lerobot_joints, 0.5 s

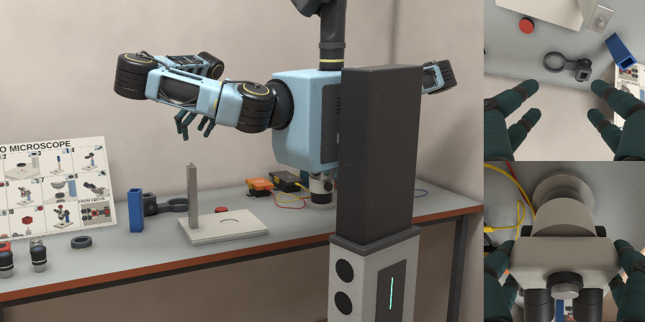R joints 26 97 -50 125 104 -51 -144, 359 -294 131, 11 41 -90, -97 26 0, 101, tips 19 -57 132, 19 60 132, -19 56 132, -19 -57 132. L joints 113 50 -100 123 82 -81 -16, 474 148 304, 42 0 -91, 0 100 0, 54, tips 19 36 131, 19 -35 131, -19 -35 131, -19 35 131. Torso joints 723. Base. Camera -840 938 607, 78 -58 -25, -60 -80 -1
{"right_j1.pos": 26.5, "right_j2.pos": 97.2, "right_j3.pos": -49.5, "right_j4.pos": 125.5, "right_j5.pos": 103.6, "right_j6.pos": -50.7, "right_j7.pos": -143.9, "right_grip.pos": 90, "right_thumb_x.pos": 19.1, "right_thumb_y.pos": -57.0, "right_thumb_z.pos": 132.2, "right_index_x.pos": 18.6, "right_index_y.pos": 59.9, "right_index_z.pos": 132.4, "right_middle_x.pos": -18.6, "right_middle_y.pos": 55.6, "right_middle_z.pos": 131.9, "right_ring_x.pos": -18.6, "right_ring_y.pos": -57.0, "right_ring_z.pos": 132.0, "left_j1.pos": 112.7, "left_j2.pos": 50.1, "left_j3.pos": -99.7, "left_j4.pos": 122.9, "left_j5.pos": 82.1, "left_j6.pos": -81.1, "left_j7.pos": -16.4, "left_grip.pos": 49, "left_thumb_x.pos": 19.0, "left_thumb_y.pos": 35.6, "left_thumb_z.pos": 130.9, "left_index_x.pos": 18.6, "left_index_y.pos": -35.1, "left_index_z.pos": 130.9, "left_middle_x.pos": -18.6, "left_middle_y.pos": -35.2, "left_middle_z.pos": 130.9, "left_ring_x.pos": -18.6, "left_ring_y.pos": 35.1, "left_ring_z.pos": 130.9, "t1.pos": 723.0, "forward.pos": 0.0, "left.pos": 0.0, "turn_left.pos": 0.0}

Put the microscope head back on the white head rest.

{"right_j1.pos": 26.2, "right_j2.pos": 96.9, "right_j3.pos": -49.6, "right_j4.pos": 125.6, "right_j5.pos": 102.7, "right_j6.pos": -50.4, "right_j7.pos": -143.4, "right_grip.pos": 89, "right_thumb_x.pos": 19.0, "right_thumb_y.pos": -58.6, "right_thumb_z.pos": 132.2, "right_index_x.pos": 18.6, "right_index_y.pos": 61.7, "right_index_z.pos": 132.3, "right_middle_x.pos": -18.6, "right_middle_y.pos": 57.4, "right_middle_z.pos": 131.9, "right_ring_x.pos": -18.6, "right_ring_y.pos": -58.6, "right_ring_z.pos": 132.0, "left_j1.pos": 112.7, "left_j2.pos": 50.2, "left_j3.pos": -99.7, "left_j4.pos": 122.9, "left_j5.pos": 82.1, "left_j6.pos": -81.1, "left_j7.pos": -16.4, "left_grip.pos": 60, "left_thumb_x.pos": 19.0, "left_thumb_y.pos": 41.6, "left_thumb_z.pos": 130.9, "left_index_x.pos": 18.6, "left_index_y.pos": -42.1, "left_index_z.pos": 131.0, "left_middle_x.pos": -18.6, "left_middle_y.pos": -42.2, "left_middle_z.pos": 130.9, "left_ring_x.pos": -18.6, "left_ring_y.pos": 42.1, "left_ring_z.pos": 130.9, "t1.pos": 723.3, "forward.pos": 0.0, "left.pos": -0.2, "turn_left.pos": 0.0}
